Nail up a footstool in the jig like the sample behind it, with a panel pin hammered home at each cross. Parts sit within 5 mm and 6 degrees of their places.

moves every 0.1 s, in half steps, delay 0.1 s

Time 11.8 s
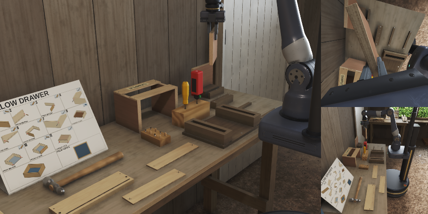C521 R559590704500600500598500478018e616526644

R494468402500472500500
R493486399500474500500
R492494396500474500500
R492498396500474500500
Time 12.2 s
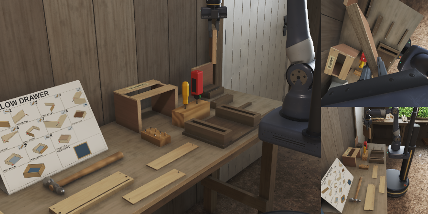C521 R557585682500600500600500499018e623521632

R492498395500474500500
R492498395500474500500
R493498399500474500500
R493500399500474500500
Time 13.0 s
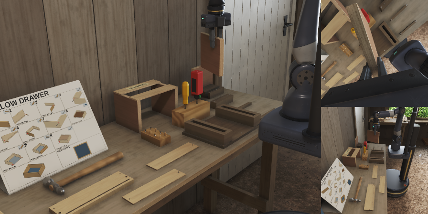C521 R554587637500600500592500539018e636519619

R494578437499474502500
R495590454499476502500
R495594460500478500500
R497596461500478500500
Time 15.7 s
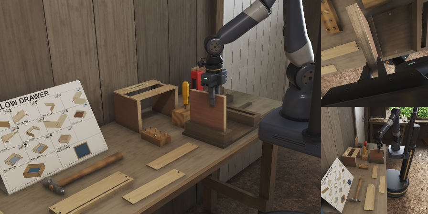C521 R550637613502600497568501573018e613523618

R504526500
R504534502
R502538501
R502536501
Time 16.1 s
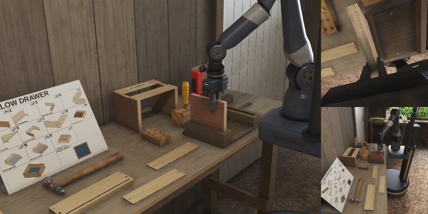C521 R551644612500600499568501573018e611524617

R502520501
R503504504502500501500
hold
hold
R503504504500500500518
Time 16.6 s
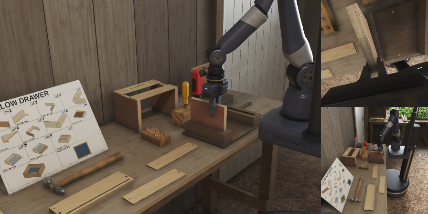C521 R551647612500600500568500573018e607525617

hold
hold
R502500501
hold
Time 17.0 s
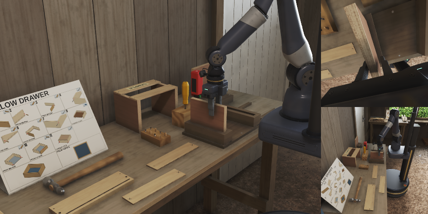C521 R551648613500600500568500573036e607525617

hold
hold
hold
hold
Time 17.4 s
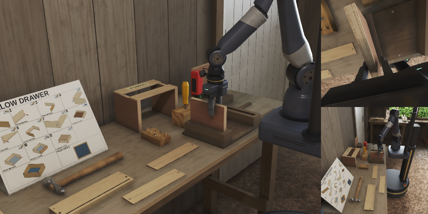C521 R551648613500600500568500573036e607525617

R502496501
R502474501
R501450503
R501436516500504500500
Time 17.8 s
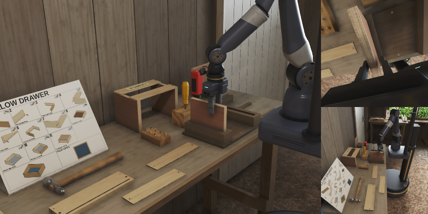C521 R551644613500600500568500573036e608524617

R500430533500512500503
R500436560500520500500
R500446584500528500500
R498450597501532498500
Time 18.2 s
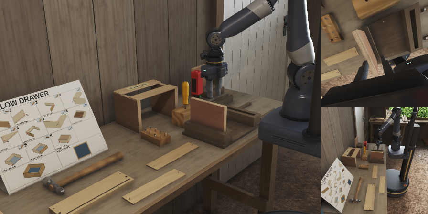C521 R551630622500600499576501565039e618521619

R498450597501532498503
R498450597502532501500
R498450597502532501500
R498454597500532500500
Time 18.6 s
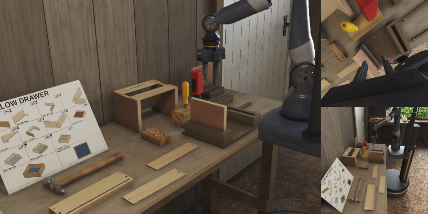C521 R550619643500600499590501544042e622521623

R499460599501532498504
R499468604503532499500
R499480606502532501500
R499490606500530500500
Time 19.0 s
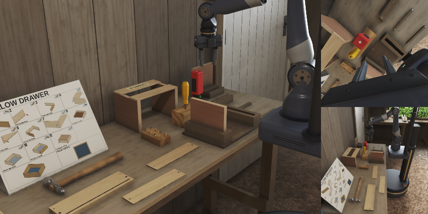C521 R549611666500600500598500521046e620521628

R498498607500532500504
R498500607503532499500
R499500606503530499500
R499502606500532500500
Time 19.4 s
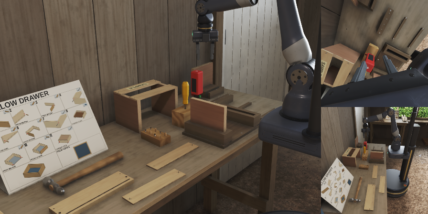C521 R548610689500600500600500497050e613525638

R498506607502532501504
R498512607502532501500
R498520603502532501500
R498530601500532500500
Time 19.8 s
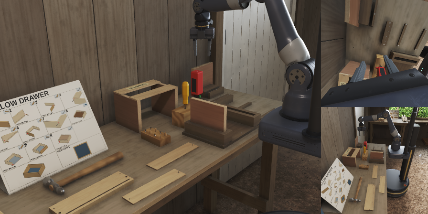C521 R547612713500600499596500473054e606532652

R499536599500532500503
R499538599502532501500
R498536598502530501500
R498536597502530501500
